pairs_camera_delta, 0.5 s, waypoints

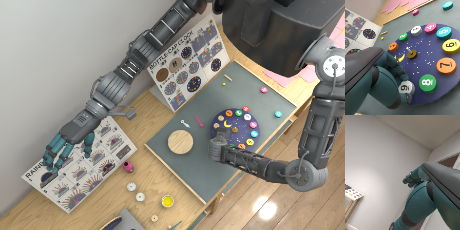R -267 122 837, -35 86 39, -49 18 -85, 96, tips 15 -12 123, 21 106 124, 4 106 125, -13 107 122. L 227 124 1441, 7 41 91, -23 89 -38, 23, tips 15 -27 124, 25 -65 125, 7 -65 126, -10 -43 55. Base. Camera 1439, -8 -41 -91

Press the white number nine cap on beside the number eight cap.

R: position x=+0 y=+0 z=+0 thumb thumb_x=+0 thumb_y=+0 thumb_z=+0 index index_x=+0 index_y=+0 index_z=+0 ring ring_x=+0 ring_y=+0 ring_z=+0 | L: position x=+1 y=+4 z=+8 rotation rx=+0.0 ry=+0.2 rz=+0.5 grip=-14 thumb thumb_x=+3 thumb_y=-31 thumb_z=-11 index index_x=-3 index_y=+15 index_z=-5 middle middle_x=-1 middle_y=+15 middle_z=-7 ring ring_x=+0 ring_y=+0 ring_z=+0 | base forward=+0 left=+0 turn_left=+0.0
